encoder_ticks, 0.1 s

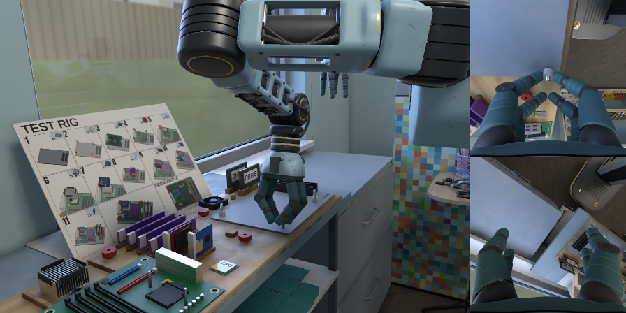R joints 140 73 -124 112 -72 99 92, 409 -340 266, 0 0 -100, -55 83 0, 112, tips 19 -66 131, 19 66 131, -19 66 131, -19 -66 131. L joints 99 32 -119 122 -96 80 -89, 346 136 48, -1 25 -97, -100 -2 0, 11, tips 18 14 131, 19 -13 131, -19 -9 130, -19 9 130. Torso joints 676. Base. Camera -5 783 342, 56 -80 -22, -82 -56 -5
3646,2881,635,3320,1225,3169,3098,112,19,-66,131,19,66,131,-19,66,131,-19,-66,131,3176,2407,697,3435,956,2957,1031,11,18,14,131,19,-13,131,-19,-9,130,-19,9,130,676,0,0,2048

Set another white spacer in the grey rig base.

3646,2881,635,3320,1224,3169,3099,112,19,-66,131,19,66,131,-19,66,131,-19,-66,131,3172,2401,684,3429,947,2944,1034,0,18,11,130,19,-9,130,-19,-8,130,-19,9,130,676,0,0,2048
